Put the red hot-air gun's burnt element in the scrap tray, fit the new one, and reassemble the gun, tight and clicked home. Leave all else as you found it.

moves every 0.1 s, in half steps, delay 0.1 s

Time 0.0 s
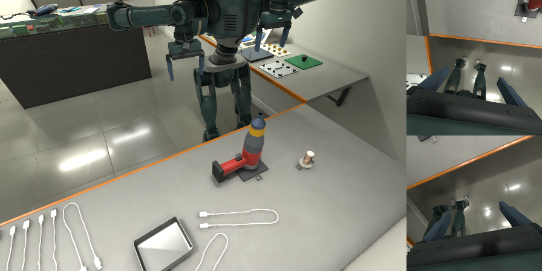C543 R482596437500600501407500463110e417552472 L565579465499600500407499463110e633530498

hold
B500499500
B501497500
B503494500
B505491500
B506488500
B507485500
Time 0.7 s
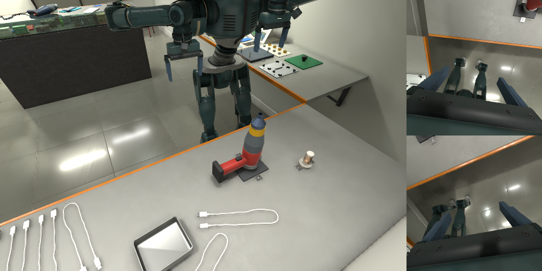C543 R480596434500600501407500463110e414552469 L563579462499600500407499463110e631530495

B509482500
B510479500
B511477500
B512475500
B514473500
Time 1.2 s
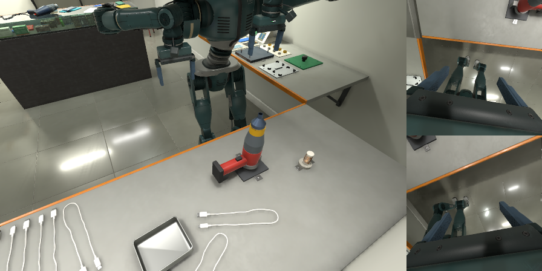C543 R473596427500600501407500463110e408552462 L556579454499600500407499463110e624530488

B515470500
B515468500
B516466500
B517466500
B518464500
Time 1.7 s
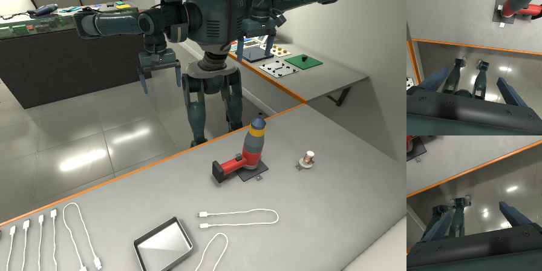C543 R459596411500600501407500463110e393552445 L542579439500600500407499463110e609530471

B518462500
B519461500
B519462500
B519461500
B519461500
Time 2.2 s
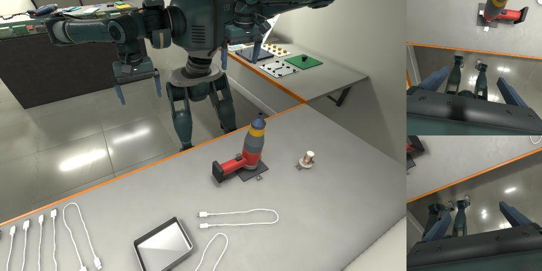C543 R445596396500600501407500463110e380552431 L528579424500600500407499463110e597530457

B519460500
B519461500
B519461500
B518462500
B518463500
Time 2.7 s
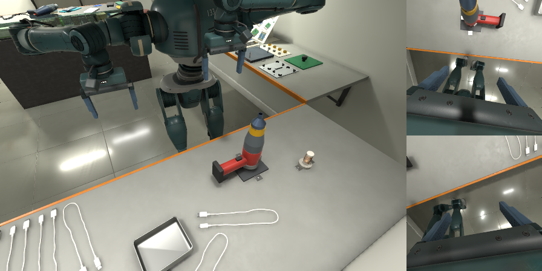C543 R428596376500600501407500463110e361552410 L511579404499600500407499463110e577530436

B518465500
B517466500
B516467500
B515469500
B514472500
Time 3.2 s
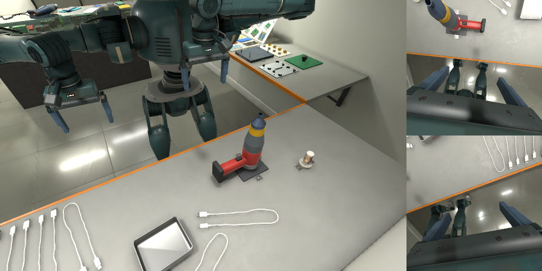C543 R415596362500600501407500463110e350552397 L498579390499600500407499463110e566530423

B512474500
B511476500
B511478500
B510481500
B508484500
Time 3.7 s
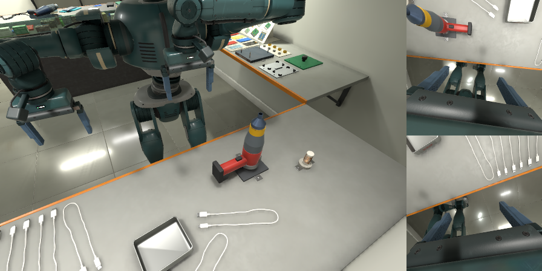C543 R403596350500600501407500463110e338552384 L486579377500600500407500463110e554530410

B506486500
B505489500
B504492500
B503495500
hold
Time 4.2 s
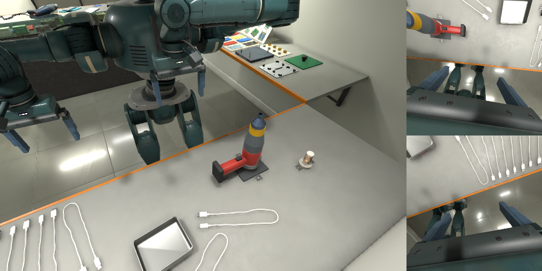C543 R399596345500600501407500463110e334552380 L482579373500600500407500463110e550530406

hold
hold
L530502502500496500500
L560504502500494500500
L588506504500492500500
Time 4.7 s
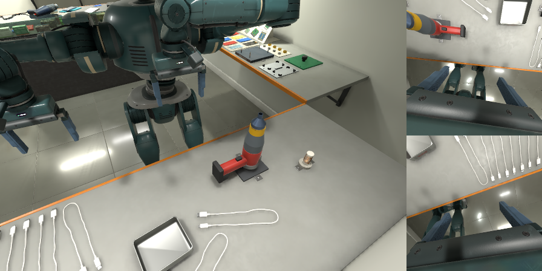C543 R399596344500600501407500463110e334552380 L486579372500600500408500461110e555531409

L602506506500490500500
L606508506500488500500
L606510506502488500500e556518566
L606510506502490498500e548514566
L608512506500488498500
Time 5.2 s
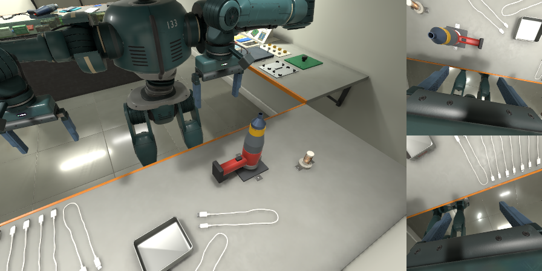C543 R399596344500600501407500463110e334552380 L511581373499600500412499453110e569536422

L608518506500486498500
L602522504500486500500
L584524504500486500500
L562524502500488498500
L532518502
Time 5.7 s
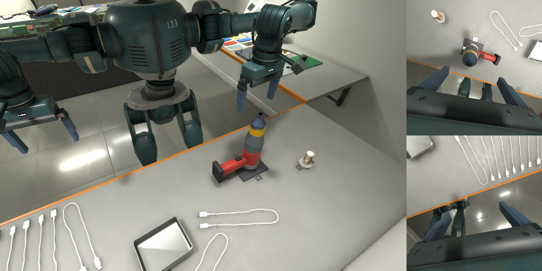C543 R399596344500600501407500463110e334552380 L540586375499600500419499442110e579544440

L510508500
L500502500
hold
hold
hold
L496512496502498500460
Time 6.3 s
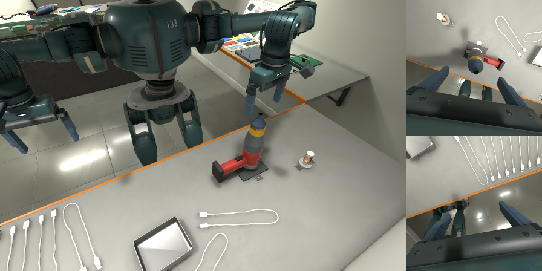C543 R399596344500600501407500463110e334552380 L543588375500600500420500440110e579545441

L494528494502498500460
L496550496500498500460
L500564500500500500463e504520502
L502560502e504516504
L500544502
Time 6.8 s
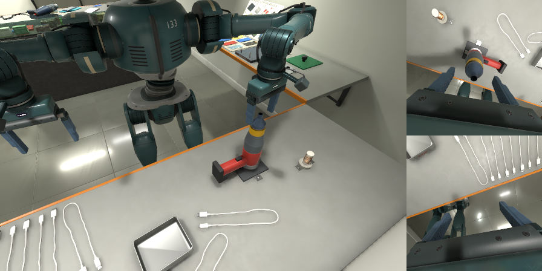C543 R399595344500600501407500463110e334552380 L542598374500600501420500440081e579548440

L500524500
hold
hold
L500498500500500500472
hold
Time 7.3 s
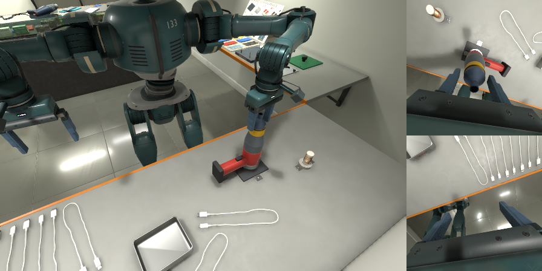C543 R399596344500600501407500463110e334552380 L542604374500600501420500440062e580550440

hold
hold
L500500500
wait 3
L500494500
L500486500
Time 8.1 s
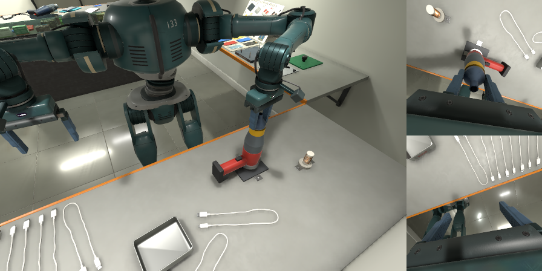C543 R399596344500600501407500463110e334552380 L542604374500600501420500440045e580550440

L500482500
L500480500
L500480500
L504480502
L526464506
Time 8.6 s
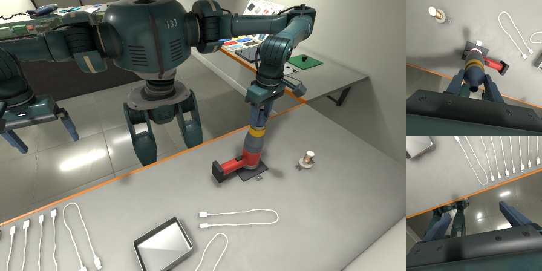C543 R399596344500600501407500463110e334552380 L542600374500600501420500440045e580548440

L554450512
L580468520
L594502524500500500500
L590542524
L576572520
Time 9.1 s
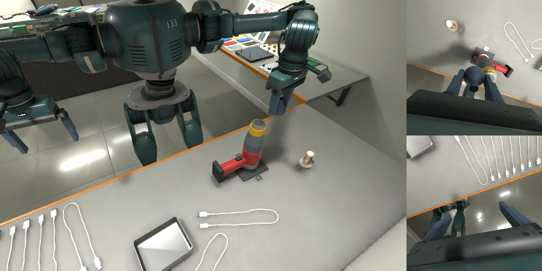C543 R399596344500600501407500463110e334552380 L560594379500600500420500440045e583550452

L556592514e506524532
L542602510
L532608508
L524610506
L518610504
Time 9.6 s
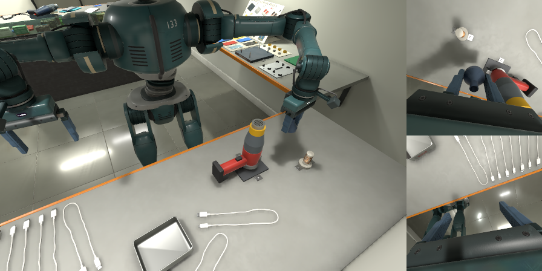C543 R399596344500600501407500463110e334552380 L573618382500600501420500440045e583556456

L512610504
L506610504
L504604502e496526480
L502586500
L502562498
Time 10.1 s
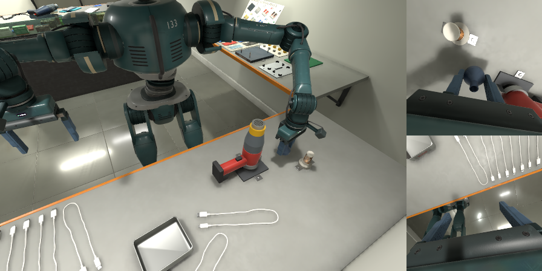C543 R399596344500600501407500463110e334552380 L576648383500600501420500440045e583565452

L500538500
L500522502
hold
L500502500
hold
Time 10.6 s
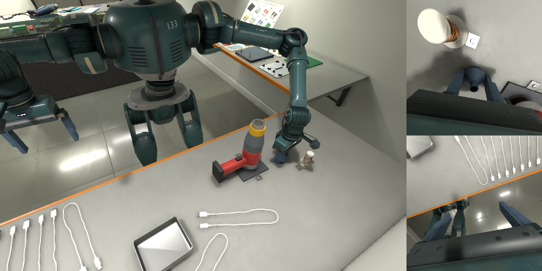C543 R399596344500600501407500463110e334552380 L576658383500600500420500440045e582568450

hold
L500500500500500500512
hold
hold
hold
L500490500
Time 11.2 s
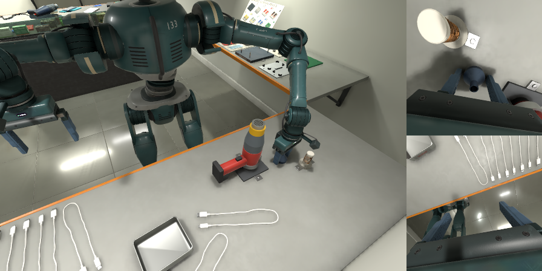C543 R399596344500600501407500463110e334552380 L576658383500600500420500440057e582568450

L500474500
L500454498
L498436498
L498418500
L496404500
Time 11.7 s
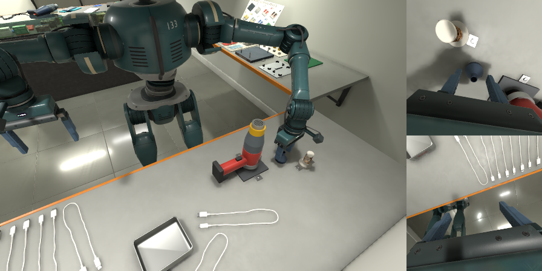C543 R399596344500600501407500463110e334552380 L576649382500600500420500440057e583565452

L494394498
L490390496e504466512
L484392496e500466508
L478396494e500470502
L470398492e498470492
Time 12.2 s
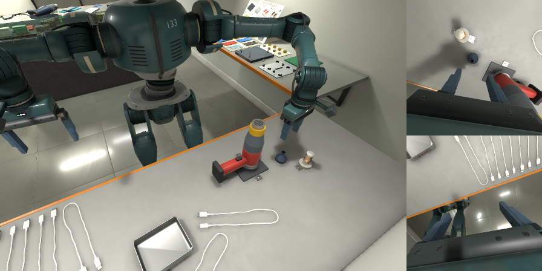C543 R399595344500600501407500463110e334551380 L574620382500600500420500440057e583557457

L460398488
L448406486
L436418484
L420440478
L408474476
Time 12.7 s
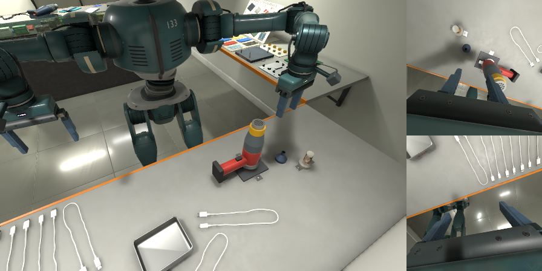C543 R399596344500600501407500463110e334552380 L559592378500600500420500440057e582547448

L414516478e486490450
L436560484e492506466
L464574492
L486562496
L496538500
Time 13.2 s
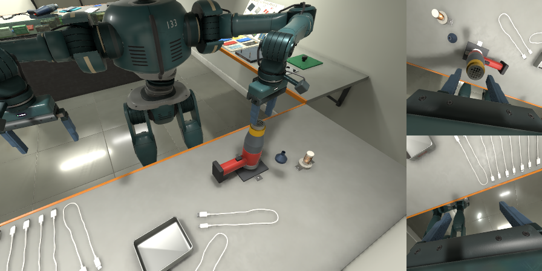C543 R399595344500600501407500463110e334552380 L542602374500600501420501440057e580549440

L500516500
L502502500498500500500
hold
L500500500500500500473
hold
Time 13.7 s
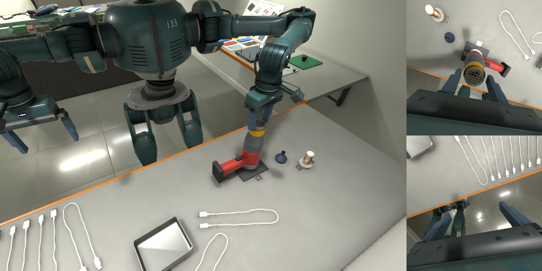C543 R399596344500600501407500463110e334552380 L542605374500600500420500440057e580550440

hold
hold
hold
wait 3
L500492500
L500486500
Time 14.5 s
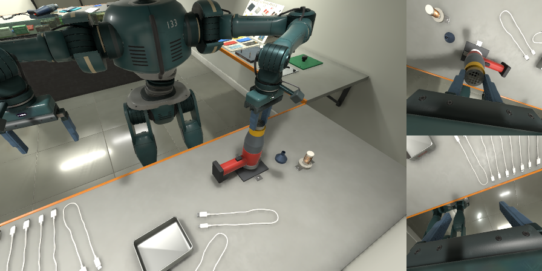C543 R399596344500600501407500463110e334552380 L542605374500600500420500440040e580550440

L500482500
L500486500
L500484498
L502478502
L518462520
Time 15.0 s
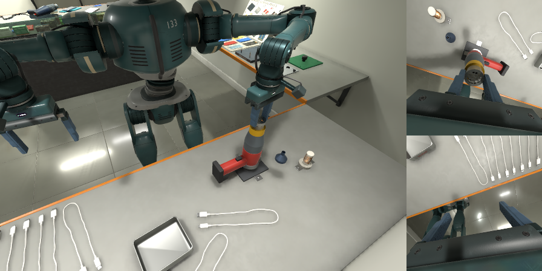C543 R399596344500600501407500463110e334552380 L542600374500600500420500440040e580548440

L536450538
L554464558
L564496570
L564534568
L554564558
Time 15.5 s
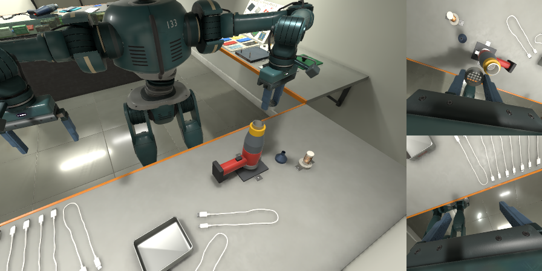C543 R399596344500600501407500463110e334552380 L555594387500600499420500440040e583550460

L542586546
L532596534
L524600526
L518604520
L512606514e502514506
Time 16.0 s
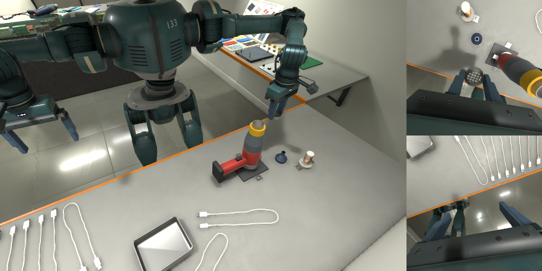C543 R399596344500600501407500463110e334552380 L564616397500600500420500440040e583557470

L510608510e500514494
L506606506e500520484
L504604506e500524476
L502592504e500522476
L502578502e500518476
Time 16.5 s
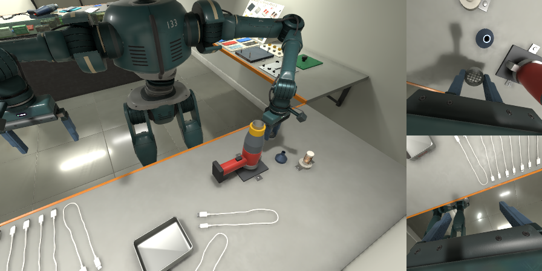C543 R399596344500600501407500463110e334552380 L566648400500600500420500440040e583563467

L500554500
L500528500
L500512500
hold
hold
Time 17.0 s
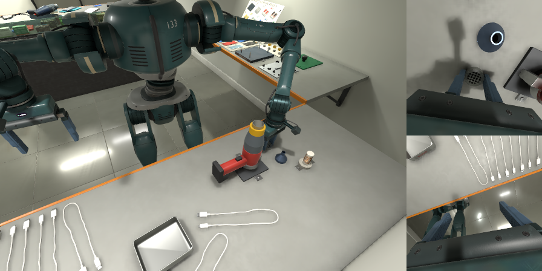C543 R399596344500600501407500463110e334552380 L566658400500600500420500440040e583565464

L500500500500500500513
hold
hold
hold
L500496500
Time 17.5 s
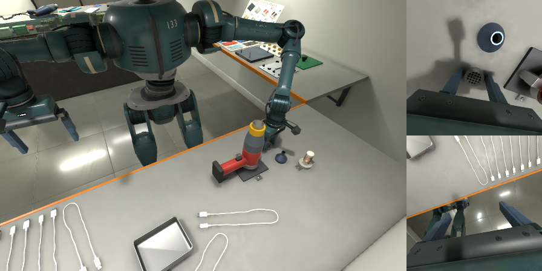C543 R399596344500600501407500463110e334552380 L566658400500600500420500440053e583565464

L500482500
L500462498500500500513
L498432498
L498406498
L496394496
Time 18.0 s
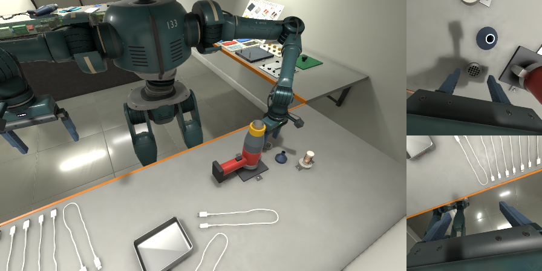C543 R399596344500600501407500463110e334552380 L566644400500600500420500440066e583562469

L494392494
L492392490
L490392488
L486392484
L480394478e502472478
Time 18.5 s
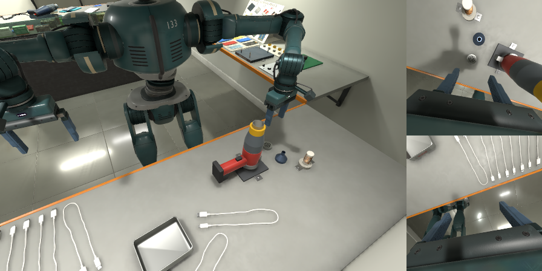C543 R399596344500600501407500463110e334552380 L564614397500600500420500440066e583557471

L474398472e500464460
L470402466
L460414454
L448430442
L438468432
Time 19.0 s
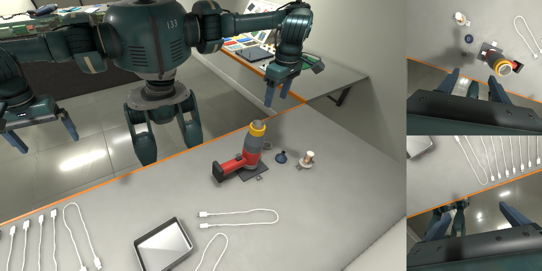C543 R399596344500600501407500463110e334552380 L555591388500600500420500440066e583549460

L434510430
L450554446
L468584466e492520460
L484592484e498524482
L494582496
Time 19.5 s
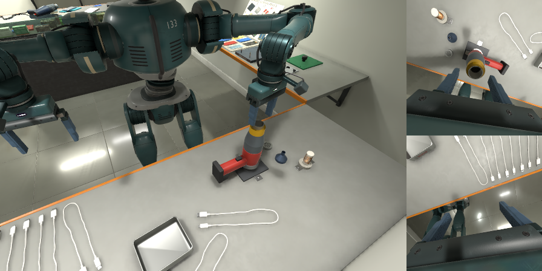C543 R399595344500600501407500463110e334552380 L542604374500600501420501440066e580549440

L500550500
hold
hold
L500498500498500500472
L500500500
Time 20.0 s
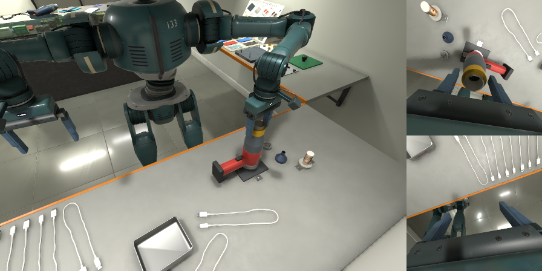C543 R399596344500600501407500463110e334552380 L542610374500600500420500440063e580552440

hold
hold
hold
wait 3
L500482500
L500462500
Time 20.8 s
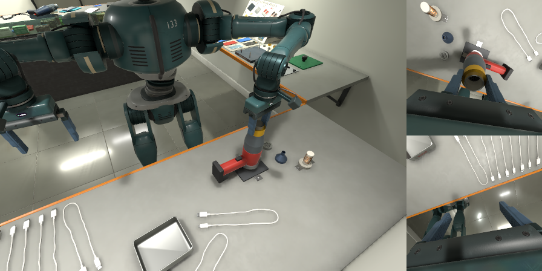C543 R399596344500600501407500463110e334552380 L542610374500600500420500440048e580551440

L500446500
L498440502
L484434516
L464442536502500500500
L446468554
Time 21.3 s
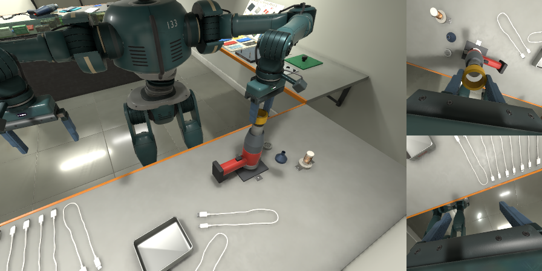C543 R399596344500600501407500463110e334552380 L540596375500600499420500440048e580547441

L438500564e502490514
L442538562
L450568552
L462588540502502502500
L470598530
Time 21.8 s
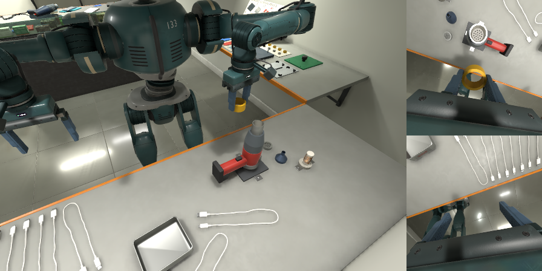C543 R399596344500600501407500463110e334552380 L525602392501600500420500440048e580549443

L478602522
L484602518e500538490
L490602514
L492604510
L494604506
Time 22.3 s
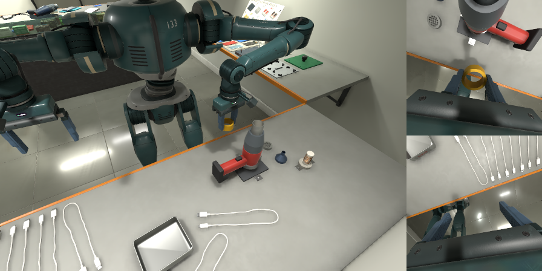C543 R399596344500600501407500463110e334552380 L520630397500600501420500440048e580561439

L496602504
L498590504
L500576502e490532488
L500550500
L500528500
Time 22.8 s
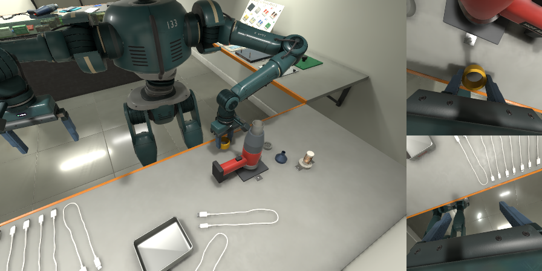C543 R399595344500600501407500463110e334552380 L519653398500600501420500440048e578571436

L500512500
hold
hold
L500500500500500500513
hold
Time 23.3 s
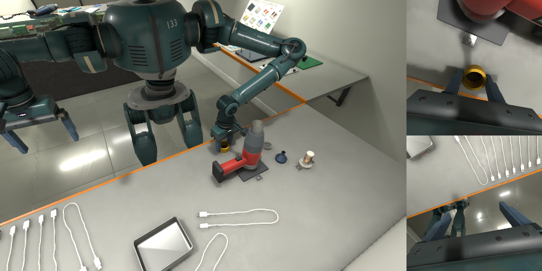C543 R399596344500600501407500463110e334551380 L519657397500600500420500440052e577572436

hold
hold
L500496500
L500474500
L500448500500498500522
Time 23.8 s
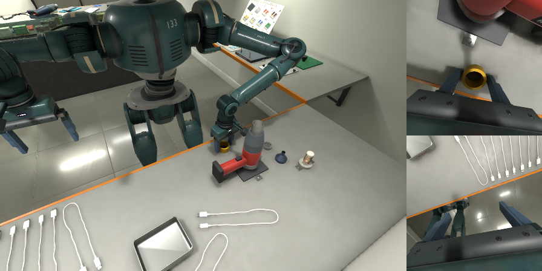C543 R399596344500600501407500463110e334551380 L519656398500600500420500440061e577572436

L500424498
L502406496
L504402496
L506400492
Re500500500 L510402488e504448512
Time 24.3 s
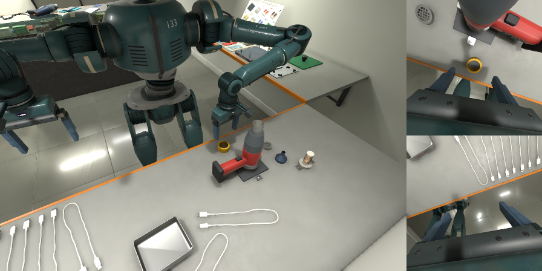C543 R399596344500600501407500463110e334551380 L520633397500600500420500440083e580563439

L516402484
L520404478
L526410472
L536416462
L544426454
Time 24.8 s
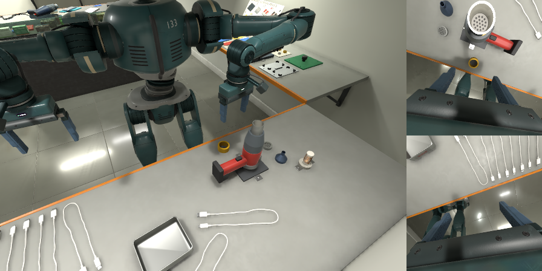C543 R399596344500600501407500463110e334551380 L525607391500600500420500440083e581551443

L554446444
L560470438e494486488
L558502442
L546532454
L524560474
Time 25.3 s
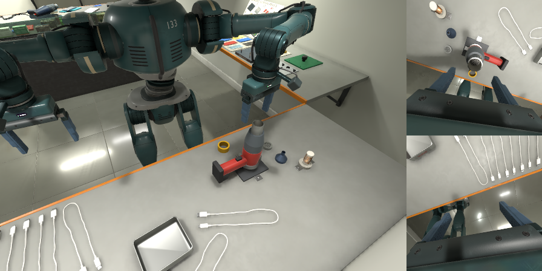C543 R399596344500600501407500463110e334552380 L540598376499600501420500440083e580547441

L508574492
L500580500
L500580502
L500566502
L500550502
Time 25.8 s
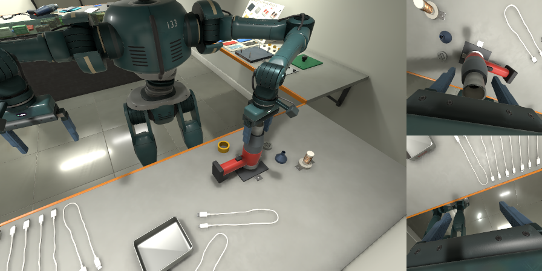C543 R399596344500600501407500463110e334552380 L542618374500600501420500440083e580554439

L498526500
hold
L500500500
L500500500500500500472
hold
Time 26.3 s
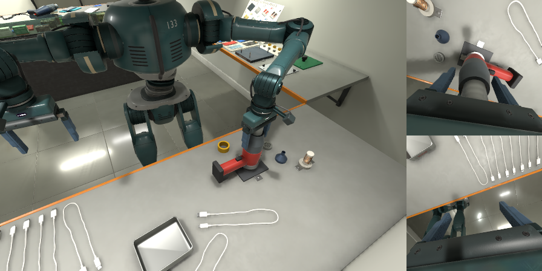C543 R399596344500600501407500463110e334552380 L542623374500600500420500440077e580557439

hold
hold
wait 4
L500492500
L500482500
L500460500e500480502
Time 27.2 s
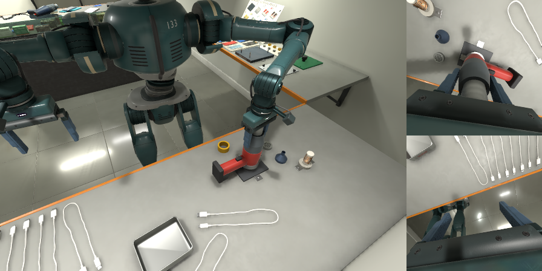C543 R399596344500600501407500463110e334552380 L542623374500600500420500440065e580557439

L500446500e500470504
L500424500
L500404500
L500396498
L500404504
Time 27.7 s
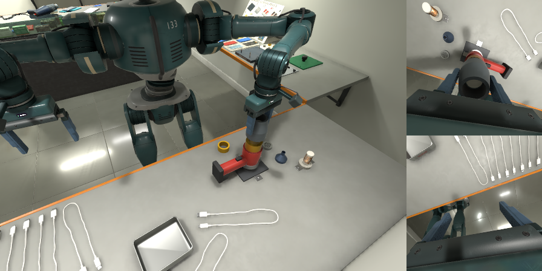C543 R399596344500600501407500463110e334552380 L542603374500600500420500440065e579548440

L502418524
L504436550
L506466576
L508498592
L508538588e514522582
